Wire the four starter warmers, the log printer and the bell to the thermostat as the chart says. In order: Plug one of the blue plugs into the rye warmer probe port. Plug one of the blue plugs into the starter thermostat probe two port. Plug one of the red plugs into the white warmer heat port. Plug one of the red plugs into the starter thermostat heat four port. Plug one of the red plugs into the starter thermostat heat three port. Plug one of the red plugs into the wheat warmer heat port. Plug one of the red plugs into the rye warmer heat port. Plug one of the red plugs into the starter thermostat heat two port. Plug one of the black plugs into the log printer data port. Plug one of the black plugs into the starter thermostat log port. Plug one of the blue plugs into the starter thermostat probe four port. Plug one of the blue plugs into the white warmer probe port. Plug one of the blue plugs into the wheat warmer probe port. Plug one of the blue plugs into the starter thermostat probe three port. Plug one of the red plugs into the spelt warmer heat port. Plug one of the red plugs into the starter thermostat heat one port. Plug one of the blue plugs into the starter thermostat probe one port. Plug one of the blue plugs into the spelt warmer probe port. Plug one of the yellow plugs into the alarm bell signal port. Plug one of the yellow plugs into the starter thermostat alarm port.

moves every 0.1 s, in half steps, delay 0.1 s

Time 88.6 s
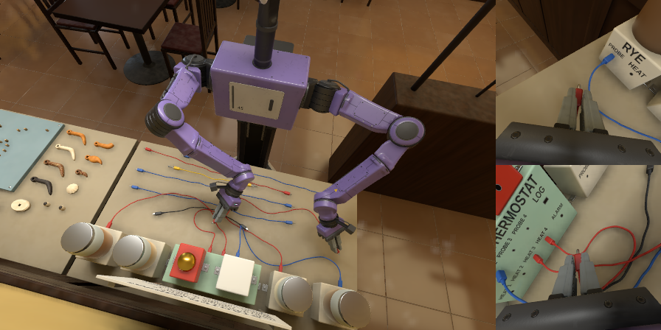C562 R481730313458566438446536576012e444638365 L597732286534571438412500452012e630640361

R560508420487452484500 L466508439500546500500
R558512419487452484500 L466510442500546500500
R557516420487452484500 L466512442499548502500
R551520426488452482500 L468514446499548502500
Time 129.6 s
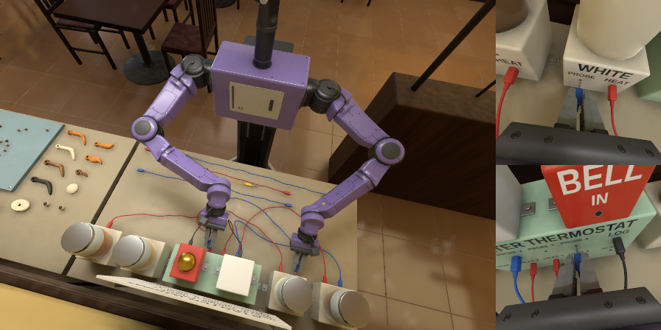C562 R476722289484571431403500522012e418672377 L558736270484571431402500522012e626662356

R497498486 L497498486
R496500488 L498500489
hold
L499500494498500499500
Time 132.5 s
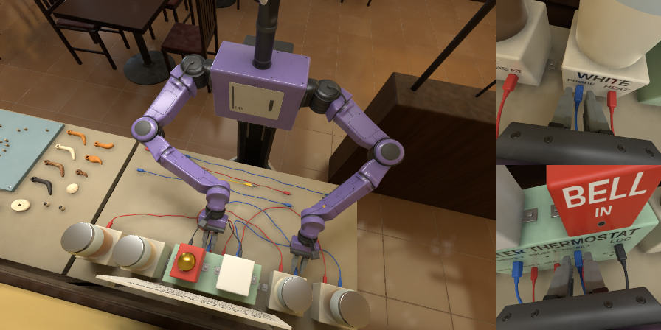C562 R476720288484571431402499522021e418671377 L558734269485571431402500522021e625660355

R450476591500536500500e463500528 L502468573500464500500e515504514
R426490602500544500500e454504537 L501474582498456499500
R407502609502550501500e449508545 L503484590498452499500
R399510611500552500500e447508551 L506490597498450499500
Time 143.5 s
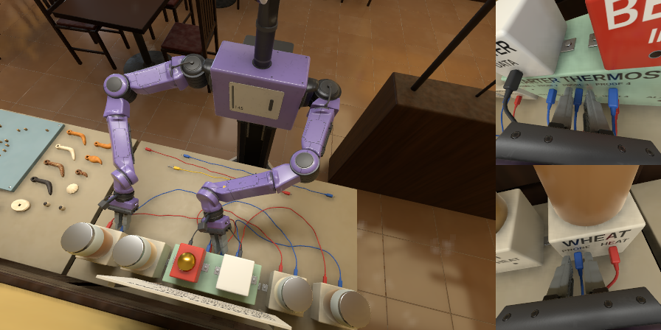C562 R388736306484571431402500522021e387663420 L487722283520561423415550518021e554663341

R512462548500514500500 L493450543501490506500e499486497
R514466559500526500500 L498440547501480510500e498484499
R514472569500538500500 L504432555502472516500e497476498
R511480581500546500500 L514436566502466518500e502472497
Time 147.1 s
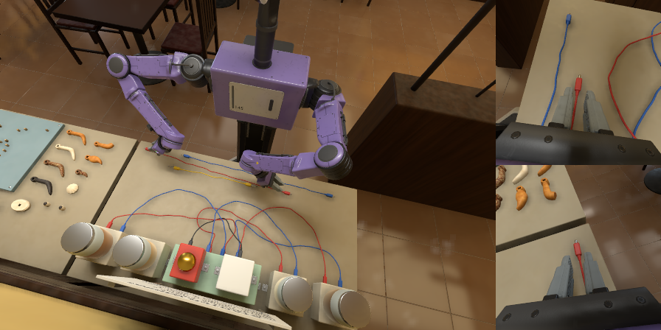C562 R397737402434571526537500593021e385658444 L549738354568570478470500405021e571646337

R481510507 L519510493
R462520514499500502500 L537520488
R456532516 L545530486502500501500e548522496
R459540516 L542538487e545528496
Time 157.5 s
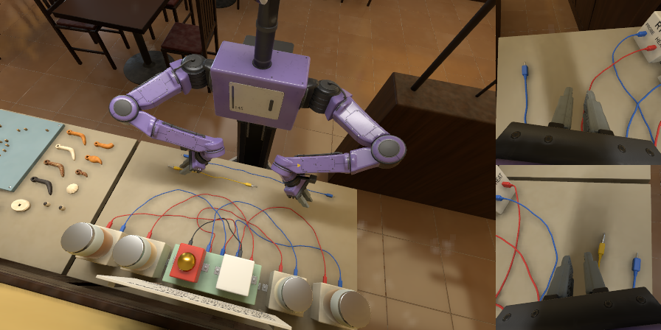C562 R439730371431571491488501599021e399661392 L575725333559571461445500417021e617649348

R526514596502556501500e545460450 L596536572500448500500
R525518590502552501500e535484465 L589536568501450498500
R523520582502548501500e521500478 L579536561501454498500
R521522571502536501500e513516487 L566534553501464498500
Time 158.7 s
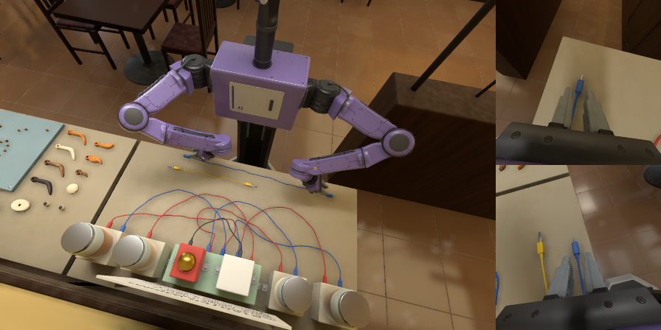C562 R446738395433571522530500595021e409658381 L600738351570571488483500401021e632654362

hold
R477508502499498502500 L518508495
R456520505499496502500 L533518490500502500500
R447532508499494502500 L543530490
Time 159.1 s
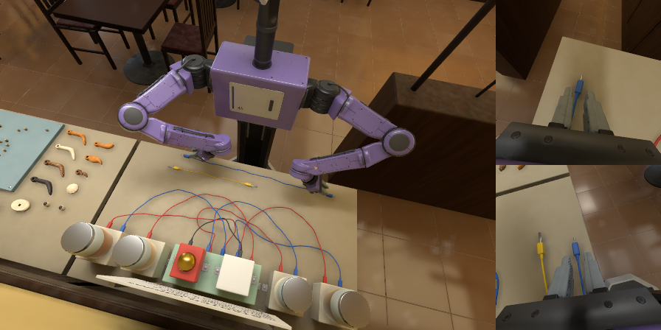C562 R444738395432571521530500595021e409658381 L601738351570571488483500401021e633654362

R450540510e460530546 L537536491
R466538509e471532536 L528534494500502500500
R478530505e480526527 L517530497
R489518502e492514512 L508518498
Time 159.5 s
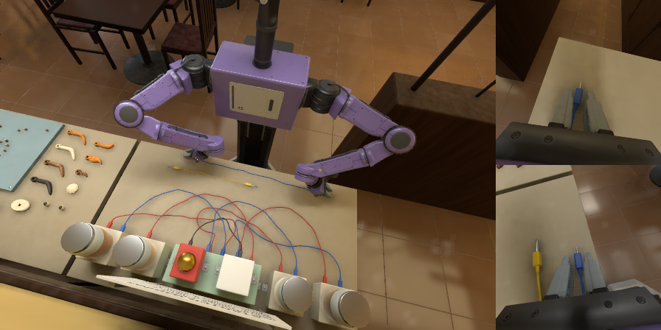C562 R437744397432570520528500596021e403661388 L607744349570571487482500402021e636656366

hold
hold
R500500500500500500479 L500500500500500500479
hold
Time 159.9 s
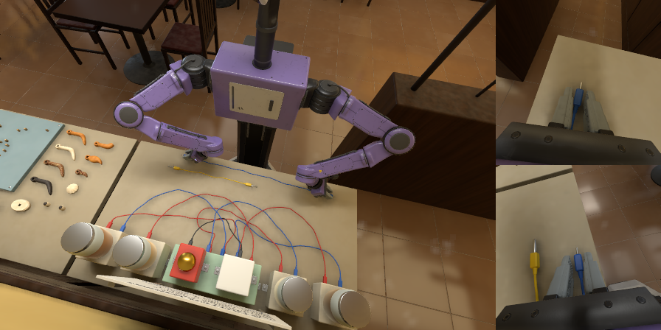C562 R436746397432570519528501596021e402663389 L608746349569571487482500402016e636657367

hold
hold
hold
hold
R500484500 L496484499
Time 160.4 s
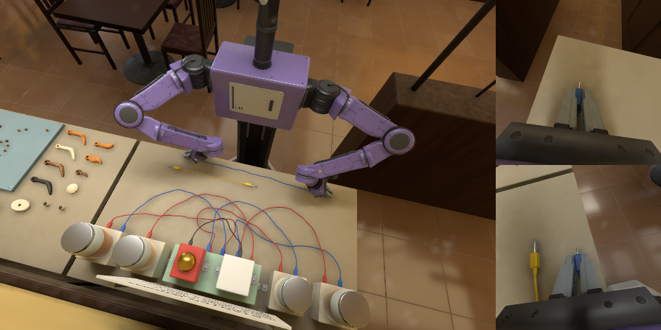C562 R436746397432570520528500596012e402663389 L608746349570571487482500402012e636657366

R501468498 L491468499
R497450486501500498500 L488446490
R491440470e488454511 L486430477503500499500
R486428448506498499500e484444513 L482408457506502499500
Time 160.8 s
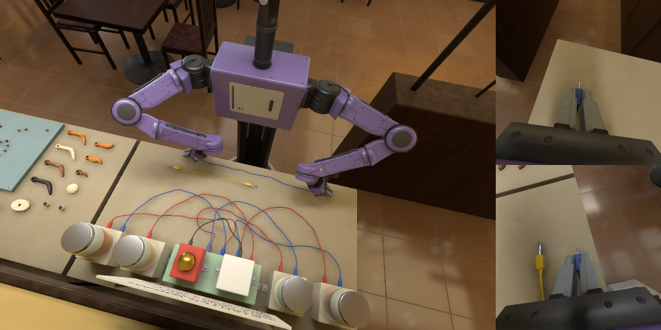C562 R436741396432571519528500596012e401660389 L606740348569571487482500402012e637655367

R483420431507496500500e487440516 L479390441508504498500e499468502
R480414420510484499500 L468382429509516497500
R482416414510470499500 L459386423510528495500
R481424409513458499500e500442507 L444402421510540495500
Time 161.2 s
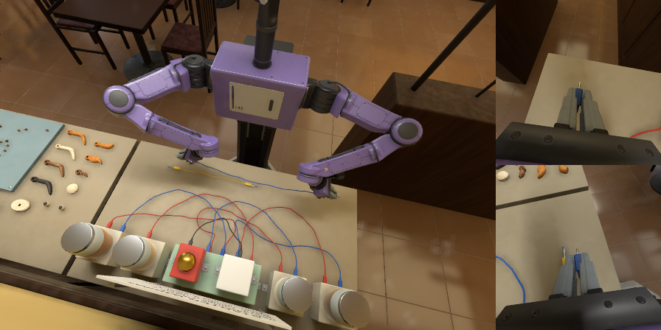C562 R433728385432571519524496597012e399651392 L602723339569571487477504403012e638650369

R483434403513452499500e505448503 L431422419512546493500
R484450394512450500500e506462499 L413450421512550493500
R485466388512450500500 L398474422512552493500
R486482383511450502500e504506493 L383498426510552495500e421502424
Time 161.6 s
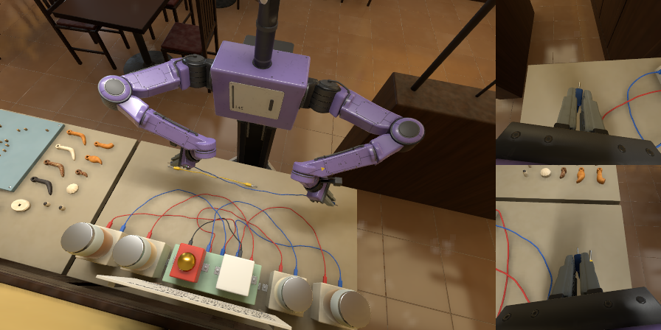C562 R431718370429570506498489599012e399642393 L591711327567570474454512412012e632644362

R487496384511448502500e501522496 L373516431508552495500e413518424
R489506385506448502500e497540498 L367530437507552497500e411534432
R492514387503448502500e490556505 L366538438503552499500e412540440
R493522390500448500500e489562510 L367538440502552501500e424550452
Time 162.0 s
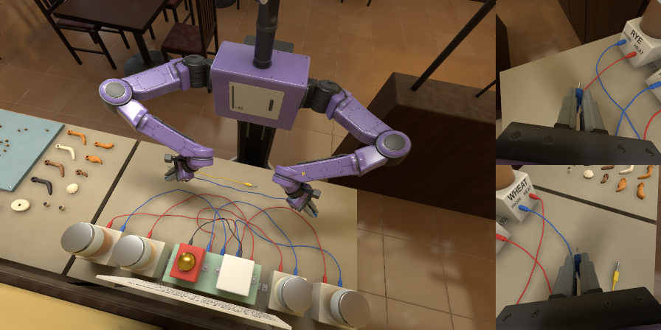C562 R429717351429570491471483594012e399644392 L571713315560569460432518429012e618644349

R494526393497448501500 L372536440498552503500
R494532393494446498500 L377530439497552505500
R496534392493446496500 L383524438495552508500
R497538391492446495500e489536517 L387518436495552511500e464538489
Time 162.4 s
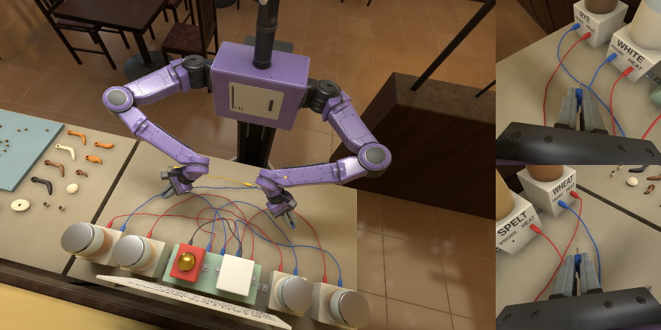C562 R428721333435570471446483582012e398653393 L551719306546569445415517450012e605652342

R500538387491448492500e493530514 L388514434495552511500e473532490
R502540391489448491500 L390508430496552514500e476528494
R507538397489446488500 L393506430496552514500e482518495
R510538411489446488500 L405504433497552515500e489512498
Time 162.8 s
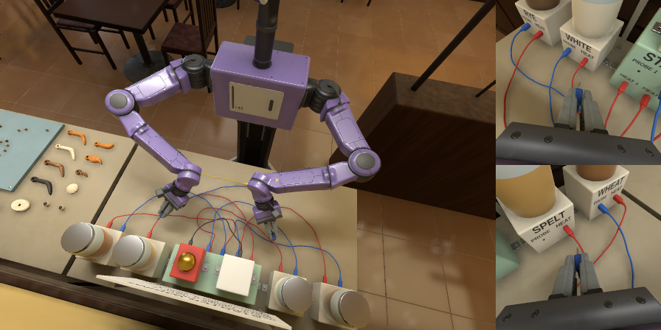C562 R427727315448571452424489565012e397658394 L533721295525570434404511475012e599657340

R512538427492446487500 L416502438497554515500e502508501
R510536444493448488500 L435504446498554513500
R507532459495448490500 L451504454498552513500
R506526476497456491500 L468504465498544511500
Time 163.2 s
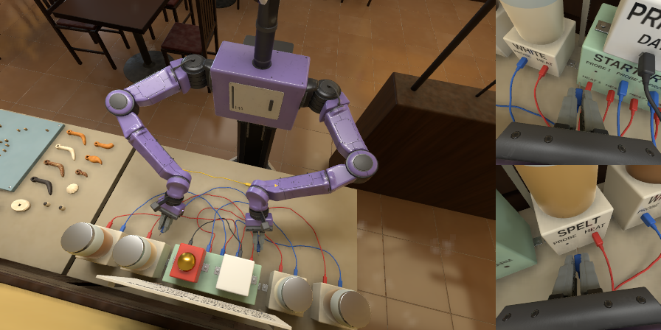C562 R429733303469571437409496541012e396660396 L519722285501571430400504504012e598658340

R503518488497466493500 L479502477500534507500
R502510497498480496500 L492502487499520504500
R500504500499490497500
R499502502
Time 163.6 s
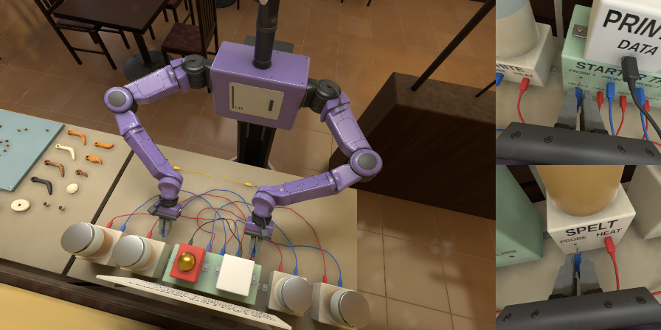C562 R429735301483570431403500523012e394659400 L516722282485571431402500521012e601658341

hold
hold
L500500500
R501502498 L498500499
R503502492 L497502493
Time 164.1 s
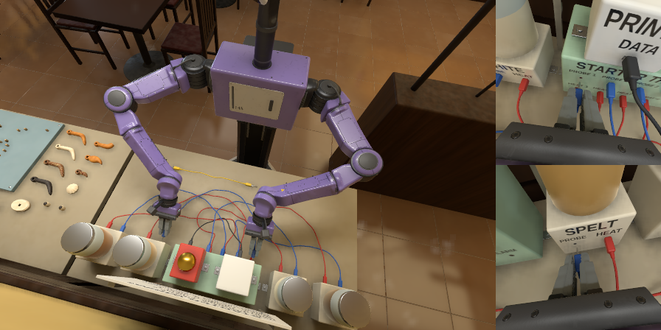C562 R429736301484571431403500523012e394659400 L516722282484570431402500522012e602658341

R503502488500498500500 L495502490
R500502486 L497502486
R498500484 L495502485
R497500483 L497500483
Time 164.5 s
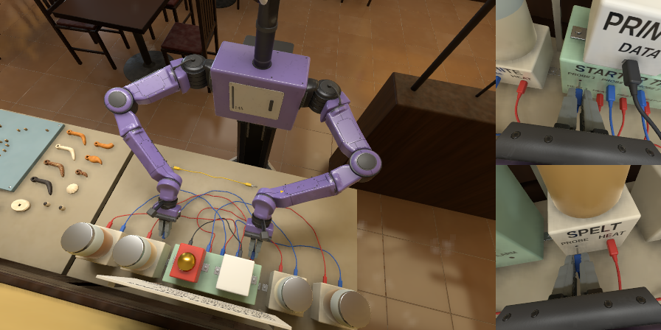C562 R429736299485571431402500522012e395659399 L515723280485571431402500522012e600658341

R497498486 L497498486
hold
hold
R499500494499500502500 L499502494
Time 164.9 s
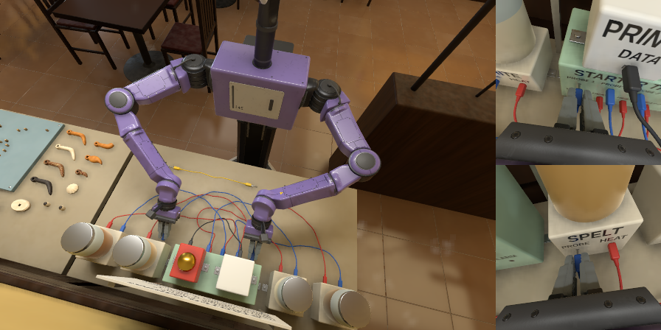C562 R429736298485571431402500522012e395659398 L515722278485571431402500522012e599658340

hold
hold
R497502486497500501500 L497502486e496510499
R494504480494500501500 L495504478496502499500
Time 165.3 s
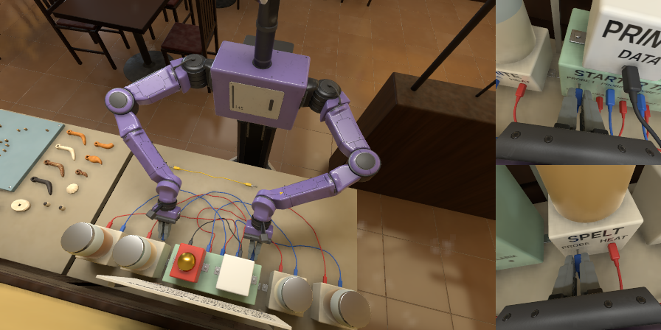C562 R429736298484571431402500522012e396659397 L515722278485571431402500522012e599658340

R494504472 L494504472494502501500
R493504471493500503500 L493504471493500503500
R494504472494500501500 L494504472494500501500
R495504475
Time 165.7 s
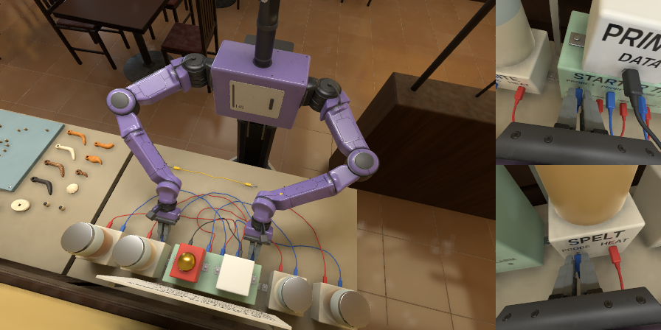C562 R429736296484569430402499522012e396660396 L515722277484569430402500522012e599659340

R497502483498500499500 L497502483500500500500
R499500497504500498500 L499500497503500499500
R501500503 L500500500504500501500
R501500506 L499500504
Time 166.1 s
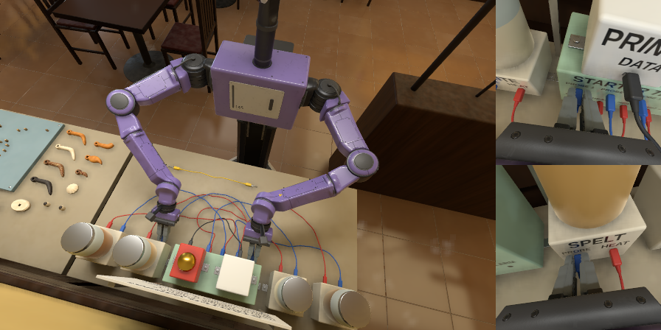C562 R429736295484570430402500522012e397659396 L514722276485570430402500522012e598659340

L501500506
hold
hold
hold
R502500504503500499510 L501500503503500499510
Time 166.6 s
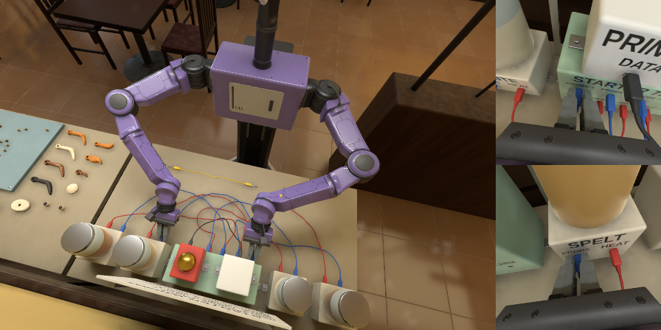C562 R429736295484570430402500522012e396659396 L514722276484570430402500522012e599658340

R501500506503500499509 L501500506503500499509
hold
hold
R502492508e496502507 L502492508
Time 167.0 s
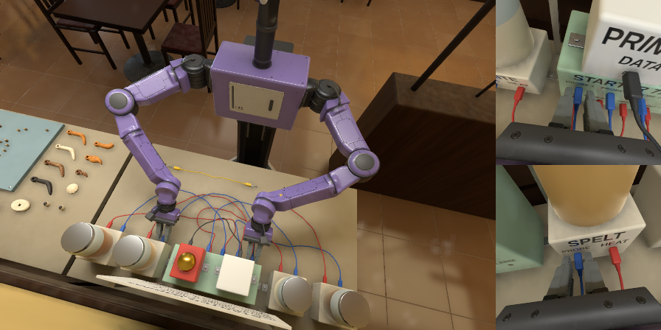C562 R429736296485571431402500522021e396659397 L514722277484571431402500522021e599658340

R506476523e486496522 L505476522
R501464539503506499500 L507462540500494500500
R489464550506516499500 L507454555498484499500
R476468558509528497500 L502454570498472499500e491488496
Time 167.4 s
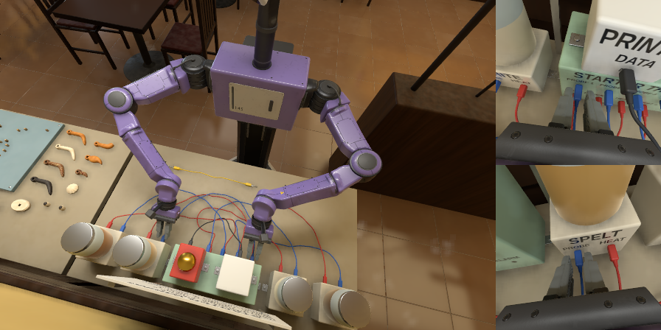C562 R429734299484571431403500522021e394658399 L515720279485571431402500522021e601657341

R469474566515538495500 L497462584500460500500
R468476575516544494500 L493470598500454500500
R472478582517546492500 L492478607500450500500
R480480589518548490500e487490527 L492486612498448499500e421488482
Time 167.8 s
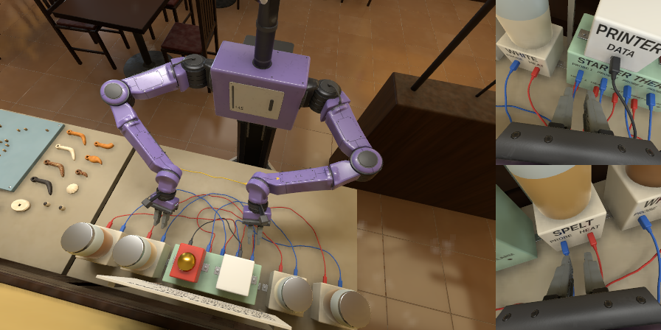C562 R425729309475576439408500539021e392655404 L515713292497571430400500504021e598655340

R486484594518550490500e489494524 L490494613498448499500e411486482
R495490595518550488500e496498514 L489504612499448497500e401480488
R498494594518550488500 L487512611501448498500e392466494
R502496595516548487500 L488520609501448498500e386458499
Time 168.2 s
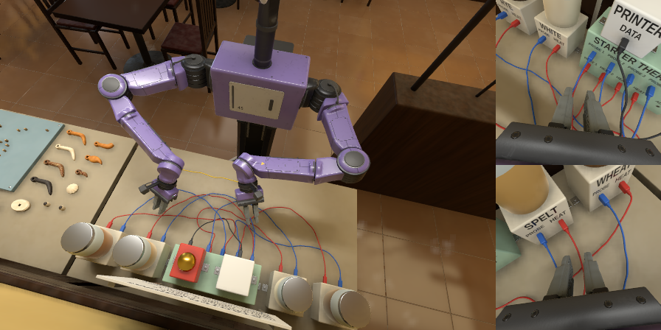C562 R423726323465582455421501562021e390654408 L514712310517571431403499476021e586652337

R502498595514548485500 L488526609500448500500e386454507
R504500596514548485500 L492528607500448500500e385454515
R504504596513550484500 L492534607500448500500e384460524
R505504594511550483500 L493540603501448498500e387470531
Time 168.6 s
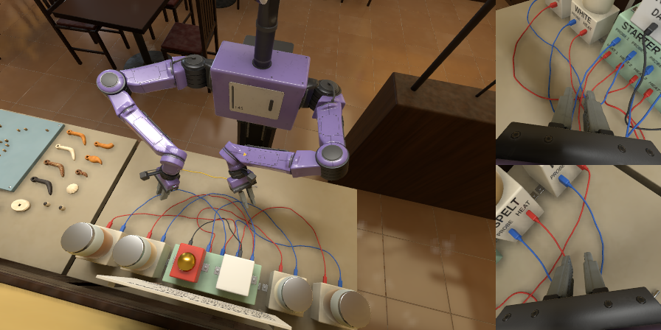C562 R423725340462589473443501582021e388652414 L512716329537571440415499447021e563644339

R505506594511550483500 L492544600501448498500e397482533
R505508594509548482500 L491550597500448500500e406500534
R502512595508548481500 L492554595500448500500e416514533
R502514592508550481500 L494560589500450500500e427526531
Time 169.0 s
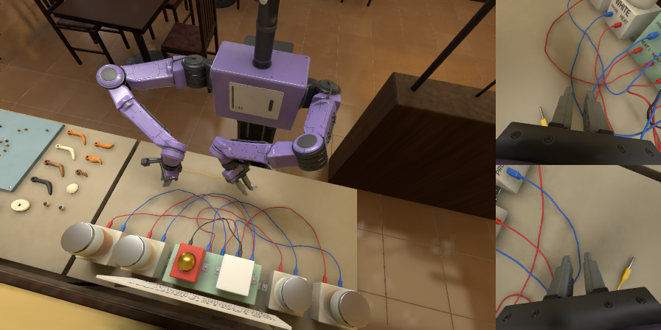C562 R424726353465593486463501593021e386652419 L511722343551570451431500428021e551642343

R501516587506550480500 L495560580500450500500e438530529
R501518575505550482500 L494558568502450501500e454534523
R499522559503548481500 L496552550502450501500e469538515
R499522542502544482500 L497544534502454501500
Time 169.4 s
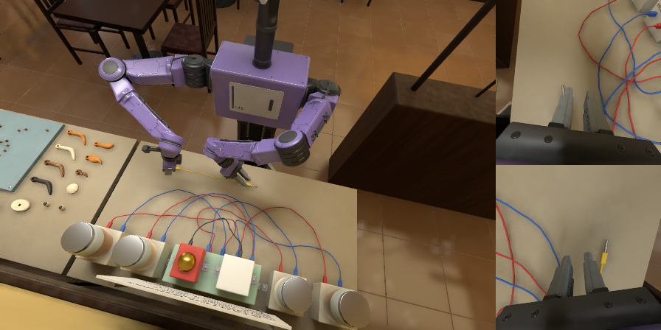C562 R424728368473596497490501599021e385653430 L510732357563570467454499411021e540646348

R498520525501538484500 L500534519502460501500
R498514513500528488500 L499522509500472500500
R499508504 L501512503
hold
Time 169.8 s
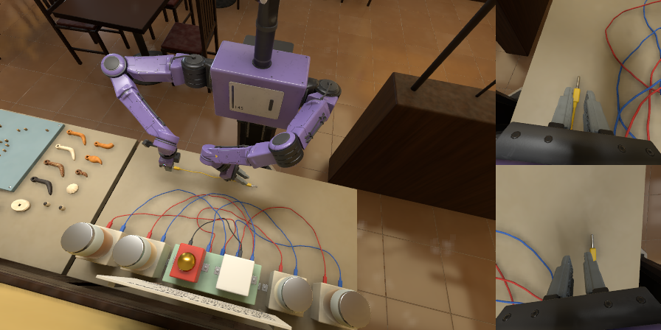C562 R424731373482598502512500599021e384654436 L510738361569570483476500403021e537651349

hold
hold
L507508497501504503500
L511516498501510503500
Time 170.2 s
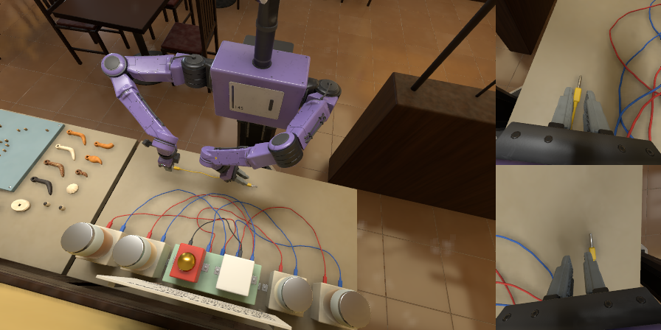C562 R424732373483599503515500599021e384654436 L510739361570570484479500402021e537651349

L515528495501510503500
L514534497502508501500
L511534498502504501500
L506526499e507522497
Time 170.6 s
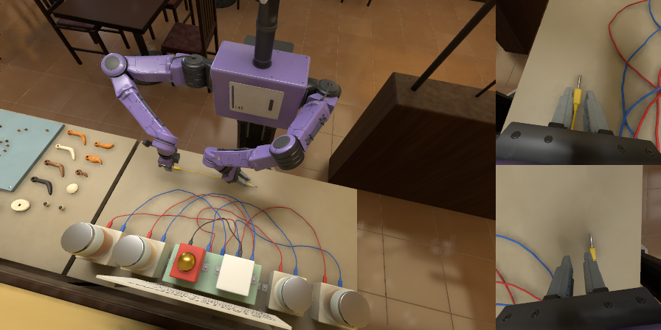C562 R424732373483599503515500599021e384654436 L512743361568571482474500403021e538653348

L503516499e504520498
hold
hold
L500500500500500500479
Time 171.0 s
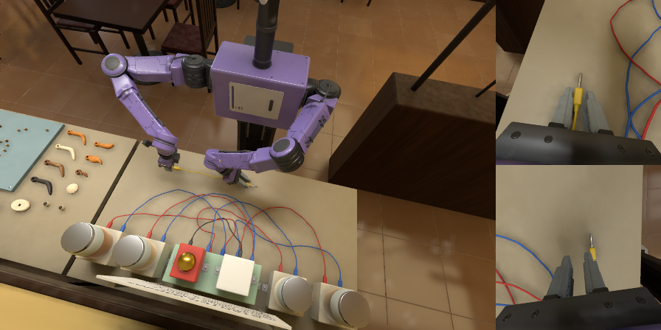C562 R424732373483599503515500599021e384654436 L513746361568571482473500404021e539656348

hold
hold
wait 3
R505504503501502513500 L502494501504500512500
R511508509504504527500 L500486500505500525500
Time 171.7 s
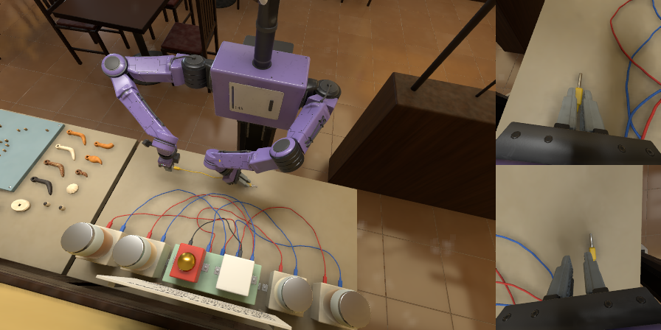C562 R424732373483599503515500599021e384655436 L512746361568571482473500404012e539656348

R517512514506504538500 L500478500509500537500
R523514515508506543500 L497472501510500543500e592480458
R525516516508506546500 L494468501512500544500e600488460
R524516518508506546500 L492466502514500545500
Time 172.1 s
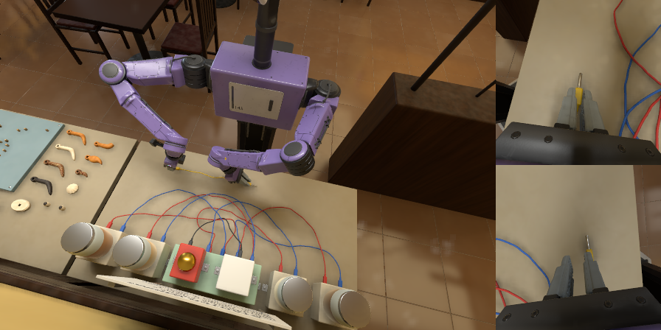C562 R426733375467594506517499598021e385654425 L512743361555582484473500404012e548653343

R522518517508506546500 L492468502514500545500
R521516516508506546500e562500366 L492470502512500544500
R517514514508506543500 L494474501510500543500
R515510510508504539500 L497480501509500537500
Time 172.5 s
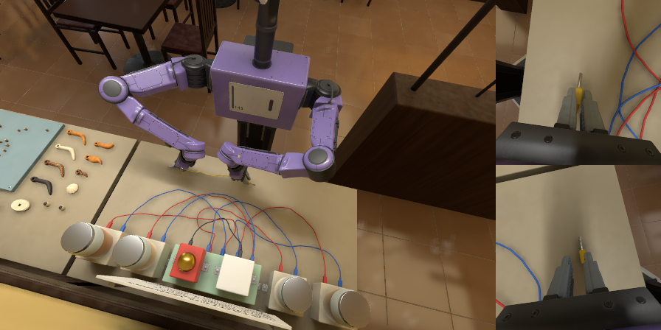C562 R429736378445582512521500598021e392654403 L511738361533594491473500404012e565653338

R510508507505502525500 L500486500507500526500
R505504503503502514500
hold
hold
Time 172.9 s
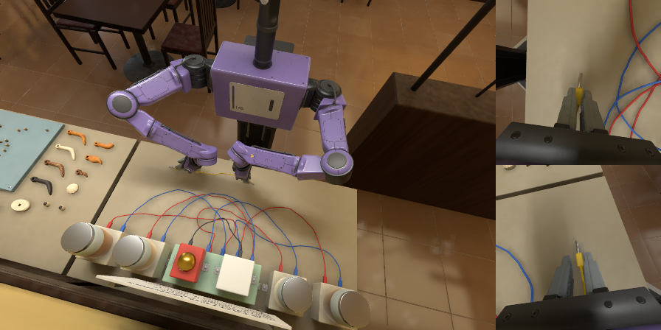C562 R432738379431571516523500597021e401653390 L511735361516599495473500404012e576654337

hold
hold
hold
R496508499500494500500
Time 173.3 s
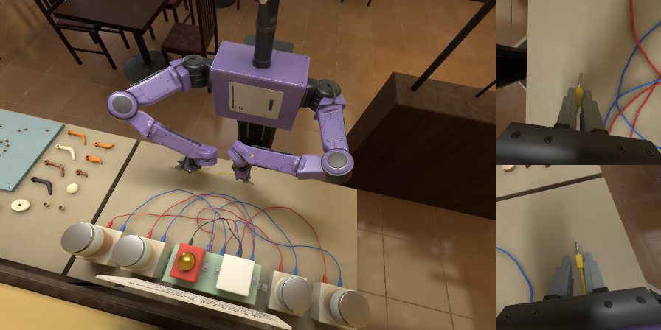C562 R431738379431571516523500597021e401653389 L511735361516599495473500404012e577654337

R490518501500490500500
R489530502502490501500
R489538502502492501500e496532507
R494536501
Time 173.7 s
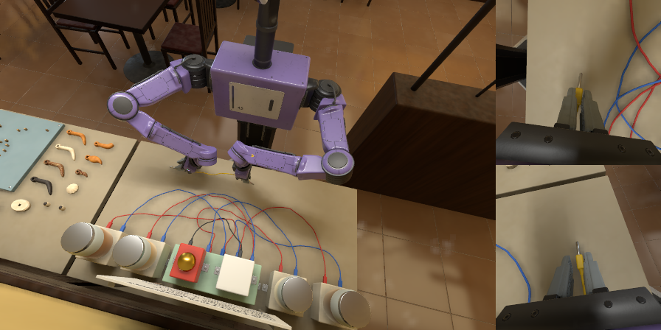C562 R430740379431571514520500598021e401655390 L511735361516599495473500404012e577654337

R496530502
hold
L500500500
R500502500
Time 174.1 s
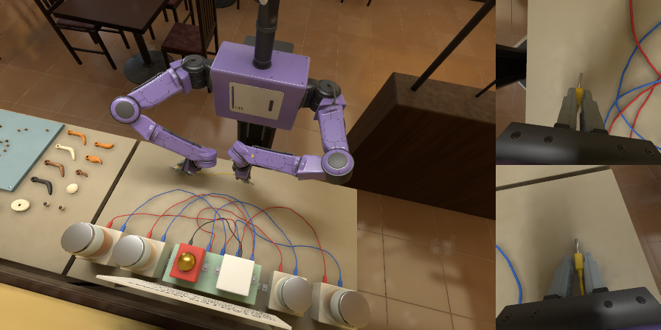C562 R429745379430570513518499598021e401659390 L511735361516599495473500404012e577654337

R500500500498500499479
hold
hold
R500500500500500500500
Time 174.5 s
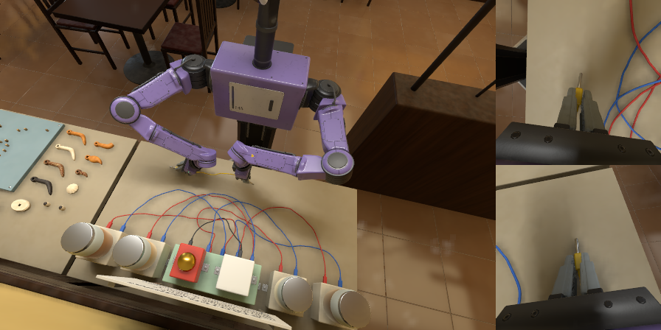C562 R429745379430571513518500598012e401659390 L511735361516599495473500404012e577654337

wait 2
R508486498
R517472497500498500500 L502500501500502500500
R524460485496490499500 L506496502499510497500
R529454471492482502500 L516488501497520493500e500494500
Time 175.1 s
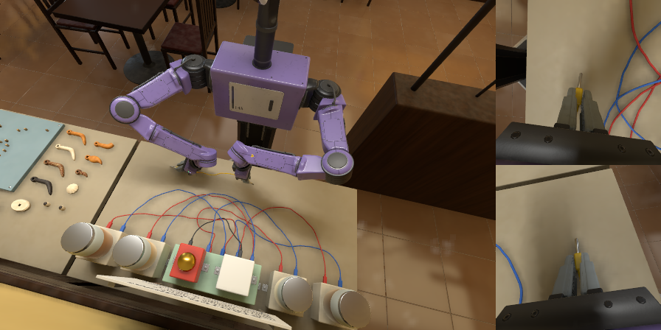C562 R430744379430571512517500598012e401658390 L511735361516599495473500404012e577654337

R531454449486470503500e515478481 L527472496496530488500e504484501
R531454427482462502500 L534454489493538486500
R531458413480458501500 L530432472492542483500
R526460405479456499500 L517414456492544483500
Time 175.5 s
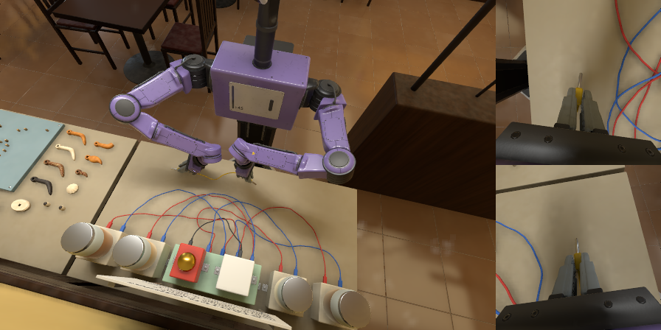C562 R435737372429570499504506600012e403654387 L514731361520598491460500408012e577652337

R523464403481454497500e488504514 L496404440492544483500e496434507
R521464402479454496500e479512525 L478404431489544483500e488444507
R519466402479454496500e473516530 L463410425488544485500e476454508
R517466401478454493500 L452418421485544486500e470466506
